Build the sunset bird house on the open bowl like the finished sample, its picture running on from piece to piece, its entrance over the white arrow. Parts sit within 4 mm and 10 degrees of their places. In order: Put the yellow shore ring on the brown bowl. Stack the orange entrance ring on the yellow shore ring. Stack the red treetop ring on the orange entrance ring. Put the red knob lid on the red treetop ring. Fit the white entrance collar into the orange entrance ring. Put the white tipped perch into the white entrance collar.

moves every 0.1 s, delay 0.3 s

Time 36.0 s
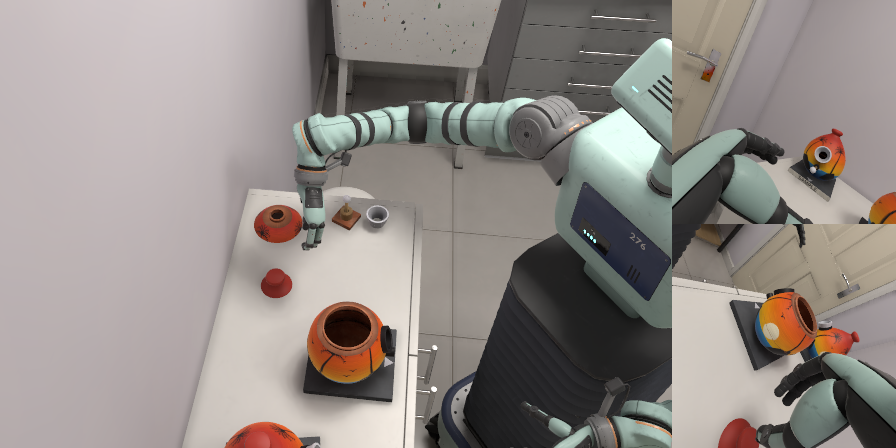C551 R484760458476597498513501401032t513517605i518561605m504561605e545742518 L570759354416526548552511585080t513510603i518411604m503411605e686775373

R483511530489512494500
R483512530490512493500
R483513530490512493500
R482515529491511495500
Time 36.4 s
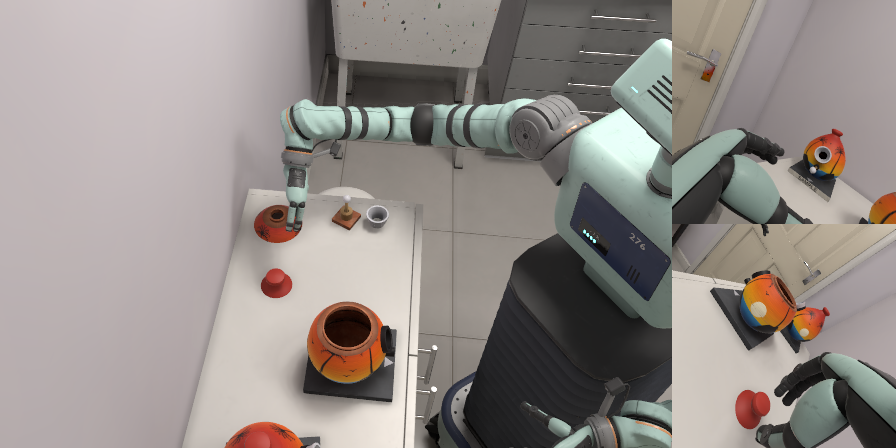C551 R477765472483597484494483402032t513517605i518561605m504561605e550746520 L570759354416526548552511585080t513510603i518411604m503411605e686775373

R482518526493509496500
R487521515496505498500
R493521503499502499500
R497512498
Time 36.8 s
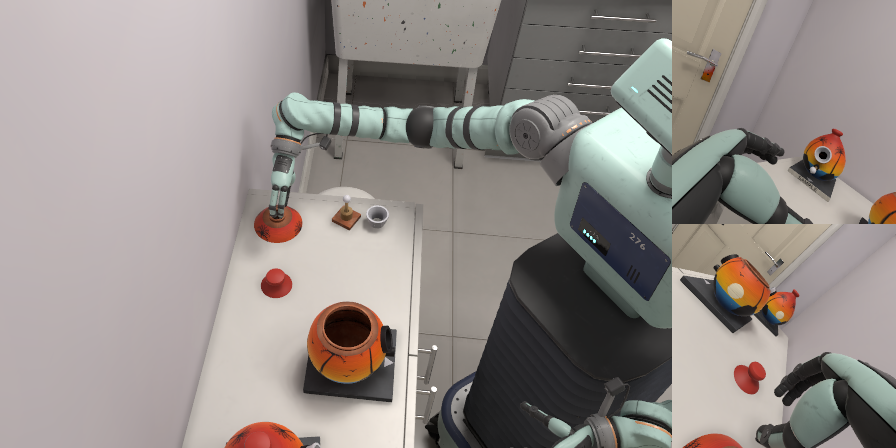C551 R469772485489595471475469408032t513517605i518561605m504561605e549746518 L570759354416526548552511585080t513510603i518411604m503411605e686775373

hold
hold
hold
R501504497500500501500
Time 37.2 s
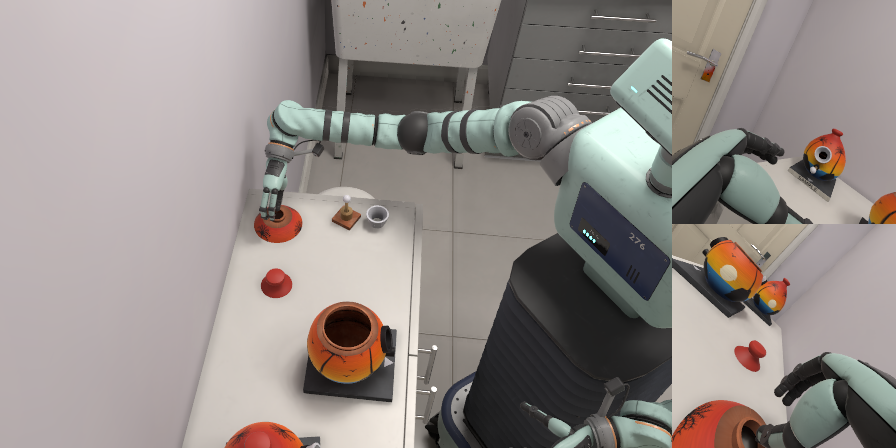C551 R465781489490594467470465411032t513517605i518561605m504561605e545746514 L570759354416526548552511585080t513510603i518411604m503411605e686775373

R500510494
R499512493
R500511494501501501500
R501509496
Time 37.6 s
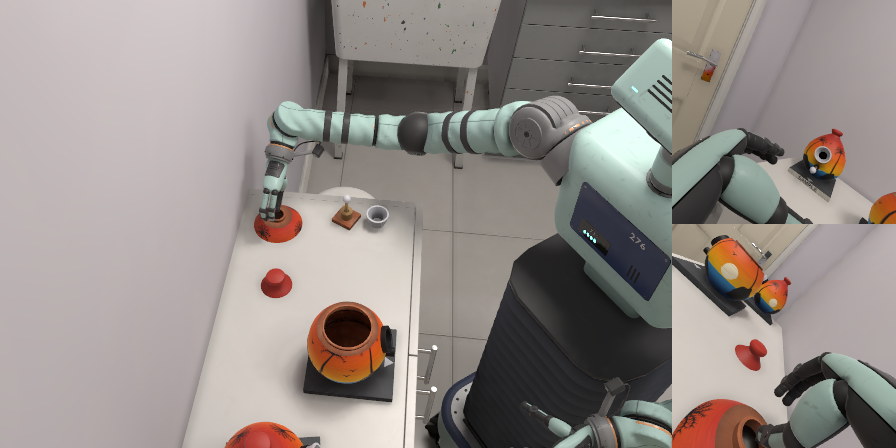C551 R465782488490594467470466411032t513517605i518561605m504561605e545747514 L570759354416526548552511585080t513510603i518411604m503411605e686775373

R501506497
R501504498
R501502498
hold
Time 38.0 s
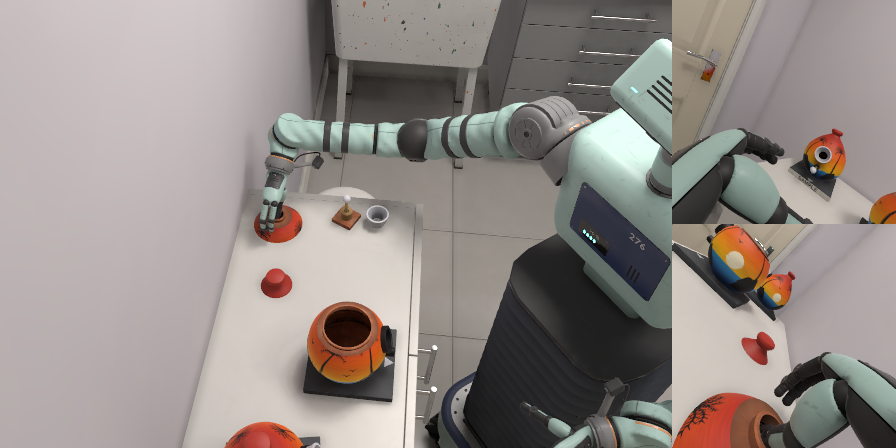C551 R464787486489594468469466411032t513517605i518561605m504561605e545749511 L570759354416526548552511585080t513510603i518411604m503411605e686775373

hold
R501498500
hold
Rt500507500i500493500m499494500
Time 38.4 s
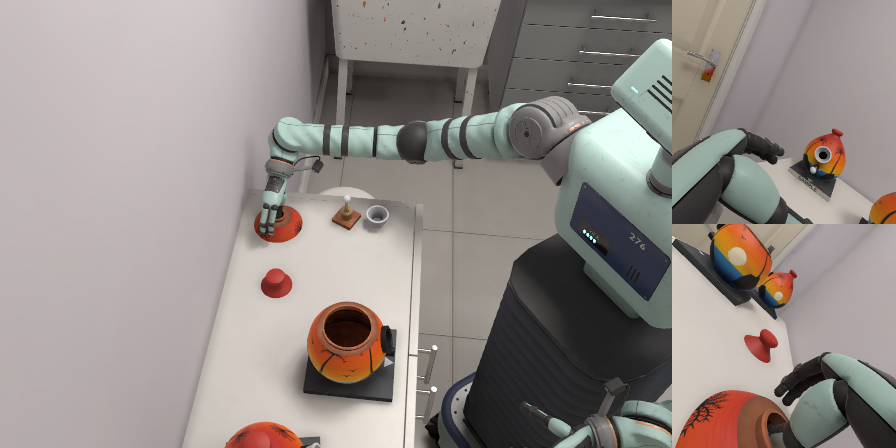C551 R464789485488594468469466411031t513517605i518561605m504561605e545749510 L570759354416526548552511585080t513510603i518411604m503411605e686775373

Rt500516500i500490501m499488501
Rt500514500i500490501m500487500
Rt500512499i500490500m500490499
Rt500515497i499488498m501489497
Rt500520494i499486497m501486495
Rt501526491i498485496
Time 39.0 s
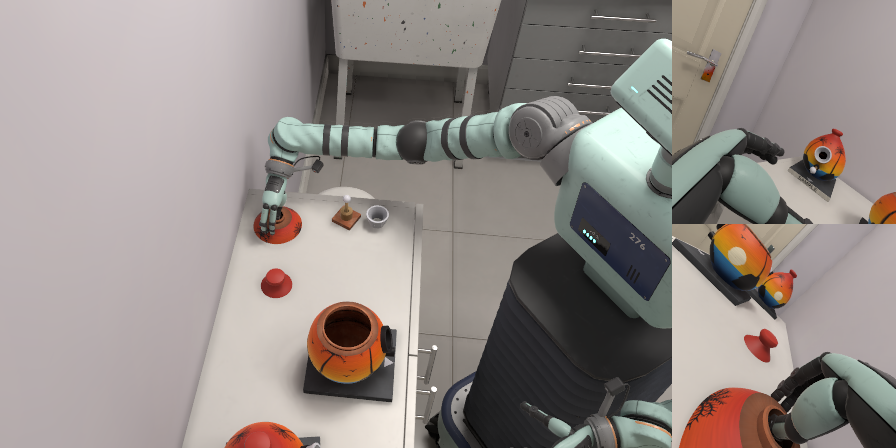C551 R464789485488594468469466411015t513526606i518554607m503553607e544749510 L570759354416526548552511585080t513510603i518411604m503411605e686775373

Rt501528490
Rt501529489
Rt501529488
hold
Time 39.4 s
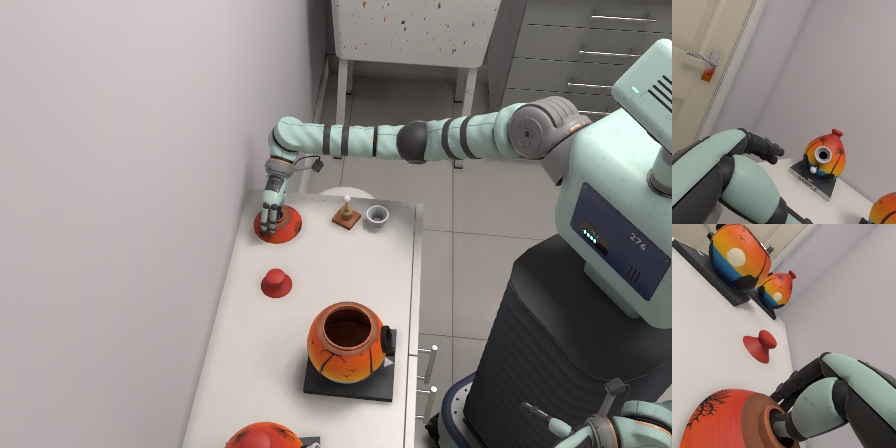C551 R464789485488594467470465411012t512527606i518552607m504552607e544749510 L571759354416526548552511585080t513510603i518411604m503411605e686775373

hold
R501500501
R501498501502499499500
R502494501
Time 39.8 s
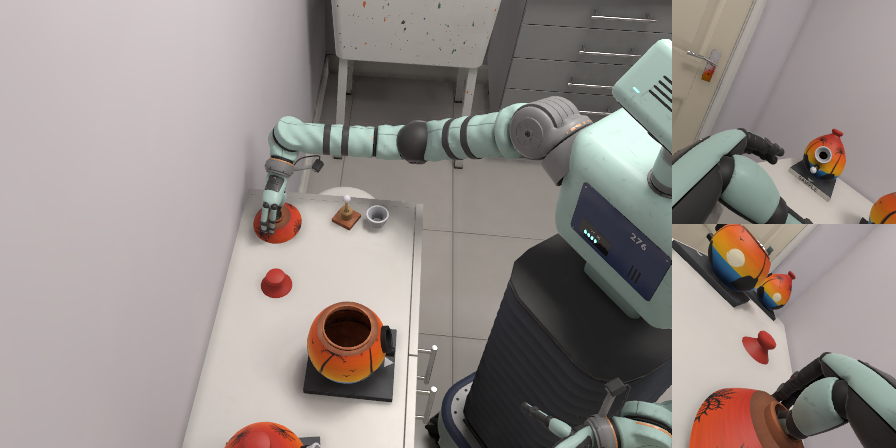C551 R464788485488594467470465411010t512531605i517553608m504553608e544749510 L571759354416526548552511585080t513510603i518411604m503411605e686775373

R502489501501500499500t502501499
R501484500t503503498
R501483499t504505497
R502488499t503514495m500492496
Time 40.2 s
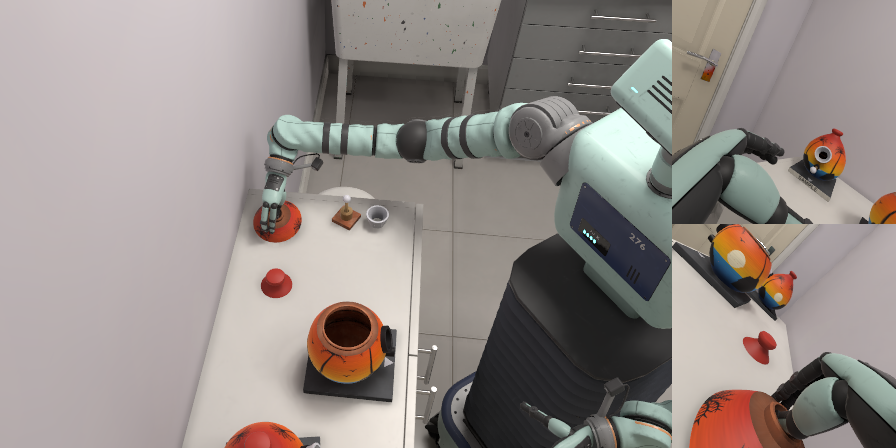C551 R464787486489594468470467411010t511531605i517553608m504553608e544749511 L570759354416526548552511585080t513510603i518411604m503411605e686775373

Rt503523493i500491497
Rt501530490m500495498
hold
R501495499t502528490
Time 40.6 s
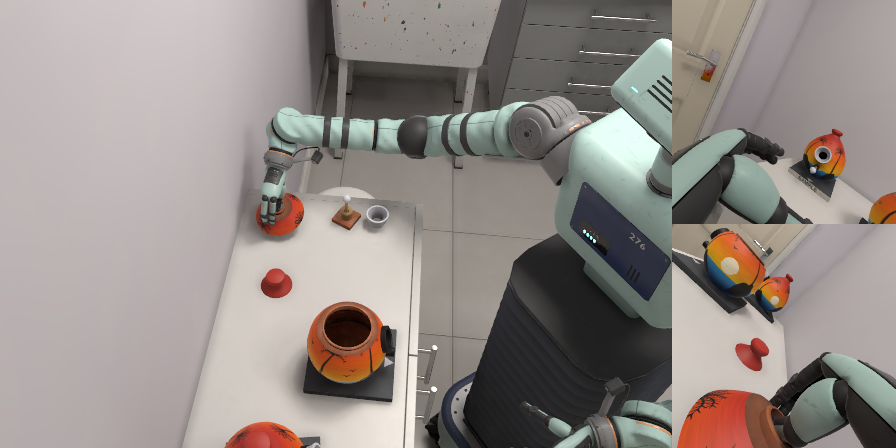C551 R464783486489594469470467411010t514523605i517546606m504545605e545748513 L570759354416526548552511585080t513510603i518411604m503411605e686775373

R502484498500501501500t501526490i499487496m500491496
R502472497500503501500t500526490
R504464492499508501500t499526490
R506461485499514501500t498526490
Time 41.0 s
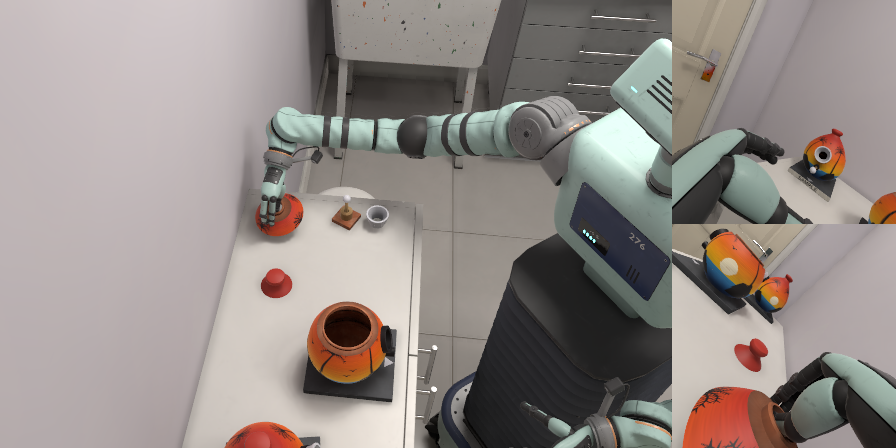C551 R464781485489594468469467411009t514527606i517549607m504548607e545748513 L570759354416526548552511585080t513510603i518411604m503411605e686775373

R508465480498517501500e519508512
R509470477498518502500
R510474475498518503500
R512477473498518503500
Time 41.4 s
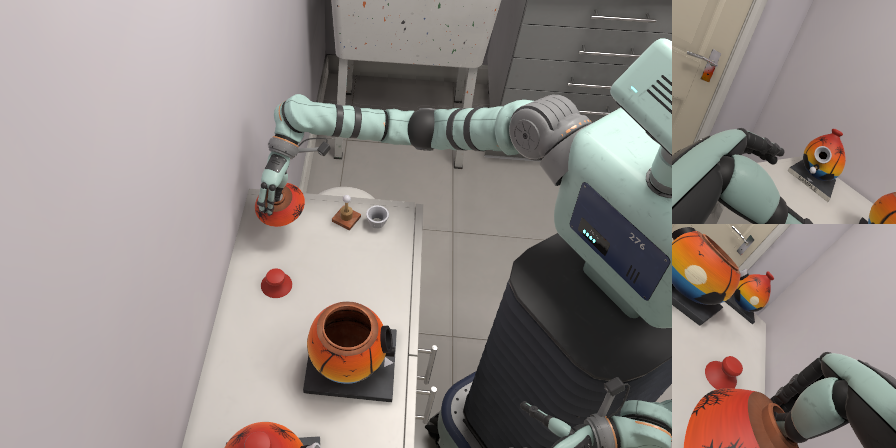C551 R465767481483594470456466417009t513527606i516549607m504548607e550748519 L570759354416526548552511585080t513510603i518411604m503411605e686775373

R513479472498518502500e509508500
R513480471499518502500e504510494
R514483470499519503500e501512488
R514485469499519503500e498514482
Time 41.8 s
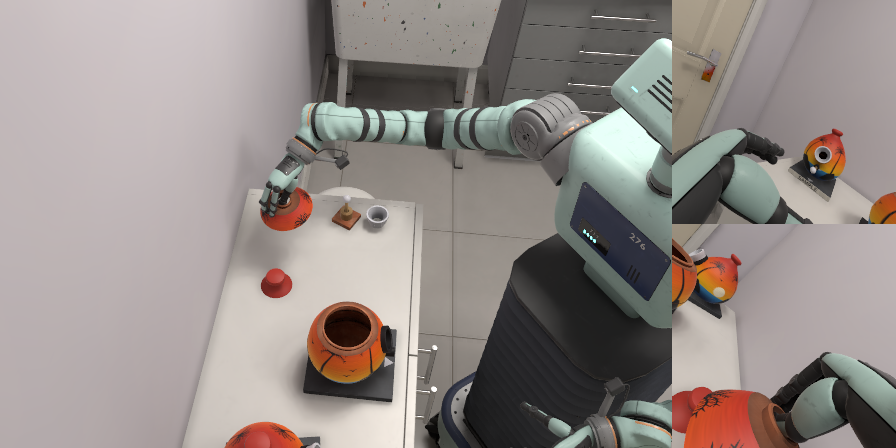C551 R469757470472592475436462433009t513527606i516549607m504548607e557751522 L570759354416526548552511585080t513510603i518411604m503411605e686775373

R514485469499518503500e494515474
R514486470499518503500
R515488470499519502500
R516489469500519502500
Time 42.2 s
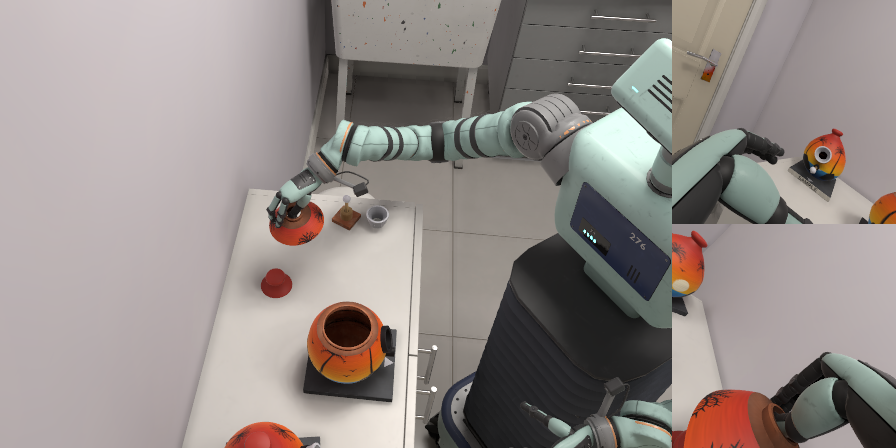C551 R474750457462591483422459453009t513527606i516549607m504548607e557756517 L570759354416526548552511585080t513510603i518411604m503411605e686775373

R516490469501519503500
R516491469501519503500
R517493468500519502500
R517494468501519502500
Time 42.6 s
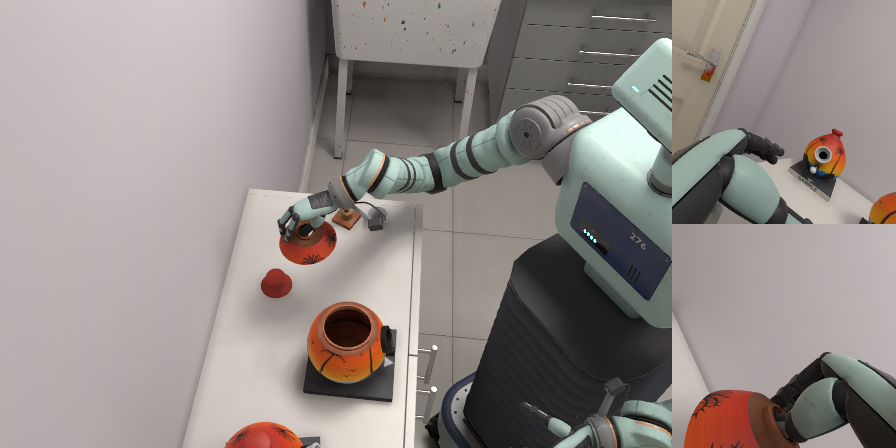C551 R479746444455589494414455477009t513527606i516549607m504548607e553763501 L570759354416526548552511585080t513510603i518411604m503411605e686775373

R517495468502519502500
R517496468502519502500
R518498468501518502500e509497450
R518500468501518502500e511494454
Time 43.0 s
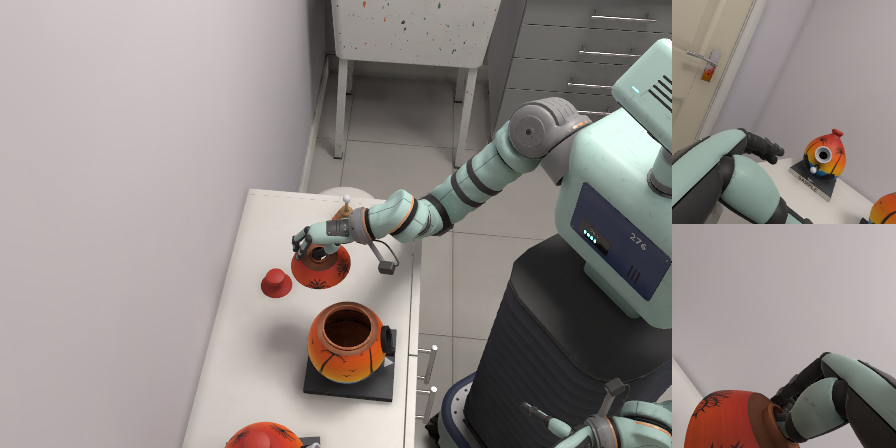C551 R486743430452587509412452502009t512527606i516549607m504548607e552768475 L570759354416526548552511585080t513510603i518411604m503411605e686775373

R518503467502516502500e514493457
R518507467502512502500e516494463
R513513477501507501500e513498480
R506516489e506502497
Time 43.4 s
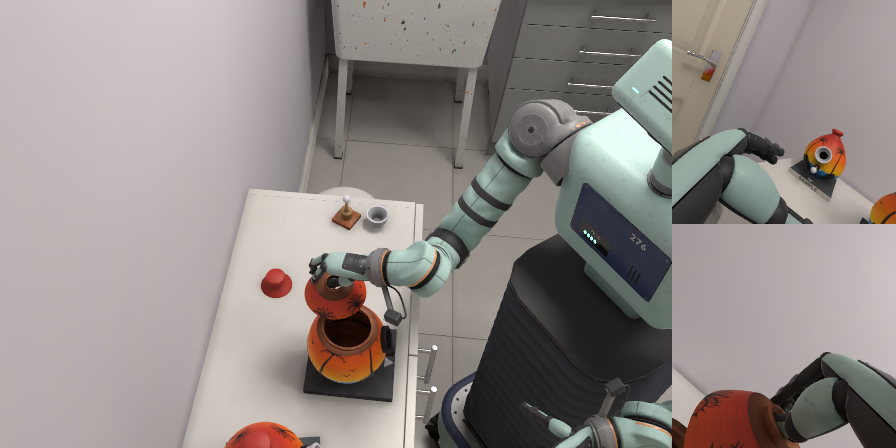C551 R493743416454586524418449525009t512527606i516549607m504548607e556767453 L570759354416526548552511585080t513510603i518411604m503411605e686775373

R502511497e501502503
hold
hold
R501499501
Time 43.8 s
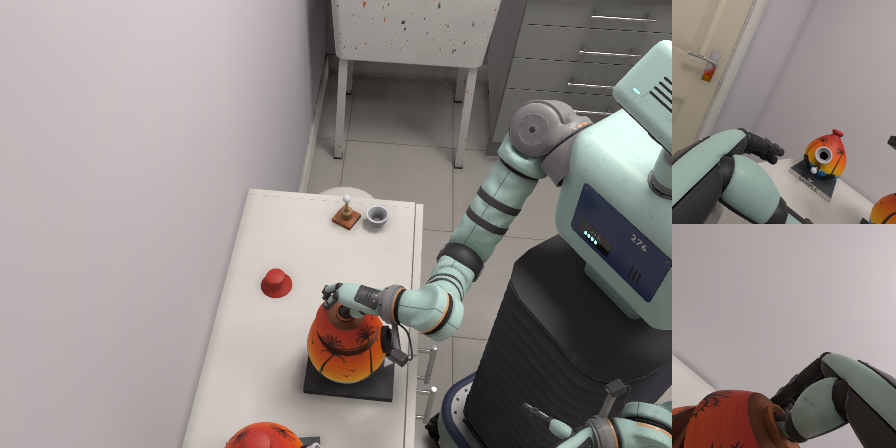C551 R497749407455584530421447532009t512527606i516549607m504548607e561766443 L571759354416526548552511585080t513510603i518411604m503411605e686775373

hold
hold
R500498502
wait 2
R501499501
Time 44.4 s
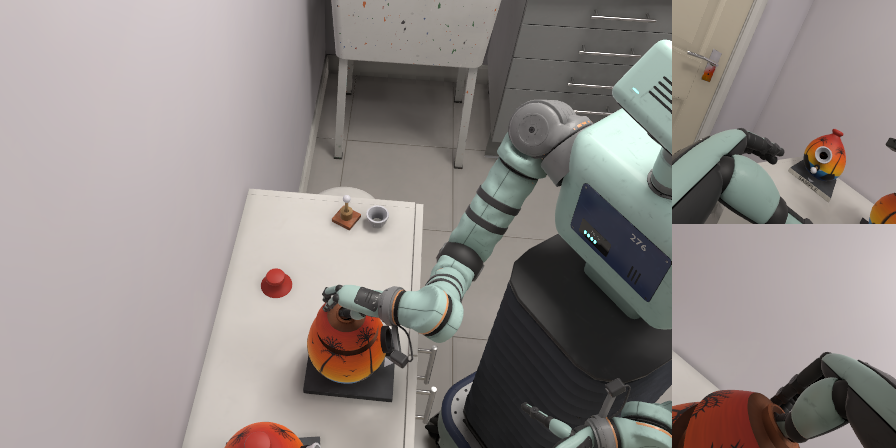C551 R497750407455585529421447532009t512527606i516549607m504548607e561766444 L571759354416526548552511585080t513510603i518411604m503411605e686775373

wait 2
R501498501499500500500
R502498501498499501500
R502500500498499502500
R502502500498499502500
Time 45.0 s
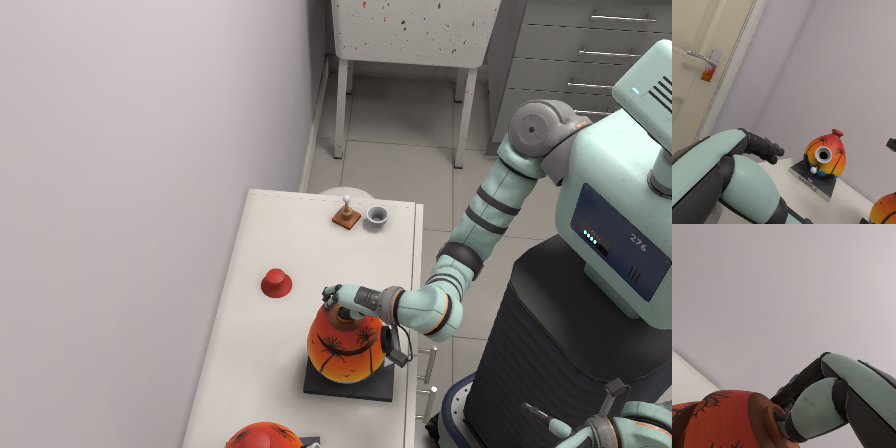C551 R497750407455585529421447532009t512527606i516549607m504548607e561766444 L571759354416526548552511585080t513510603i518411604m503411605e686775373

R502503501
R501504501499499501500
R501504501
R501504501
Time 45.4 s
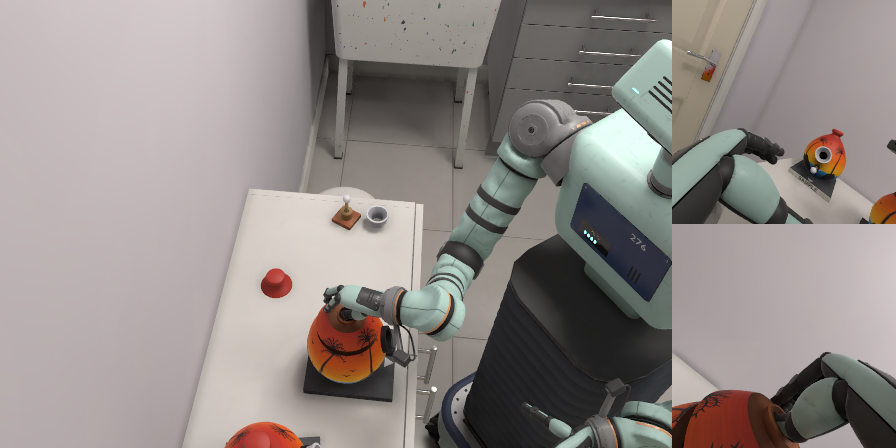C551 R498751407453584526422446532009t512527606i516549607m504548607e561767445 L571759354416526548552511585080t513510603i518411604m503411605e686775373

R501504501
R501503500
R501502500
R501501501
